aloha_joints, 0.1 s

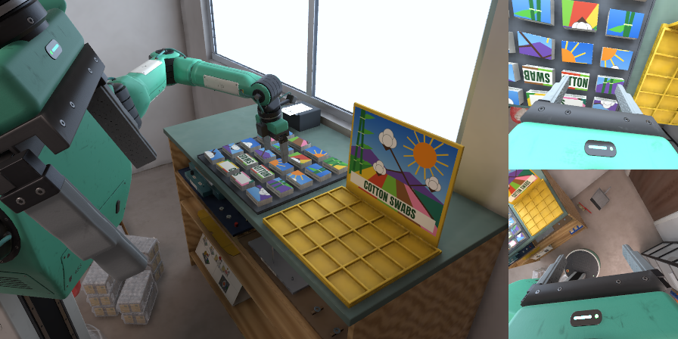R joints -1 123 45 114 -47 87 -151, 408 -297 520, 35 19 -92, 30 -95 -8, 110. L joints 103 95 -108 120 -101 83 -115, 419 529 111, 10 9 -99, 63 -78 0, 90. Torso joints 611. Base. Camera 537 -505 673, -15 84 -51, 99 15 -5
[1.800, 1.667, -1.879, 2.102, -1.756, 1.455, -2.009, 0.82, -0.014, 2.139, 0.789, 1.984, -0.814, 1.511, -2.638, 1.00, 0.611, 0.000, 0.000, 0.000]

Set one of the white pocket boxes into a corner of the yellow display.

[1.802, 1.717, -1.939, 2.039, -1.801, 1.386, -2.046, 0.82, -0.015, 2.138, 0.790, 1.984, -0.815, 1.512, -2.638, 1.00, 0.611, 0.000, 0.000, 0.000]
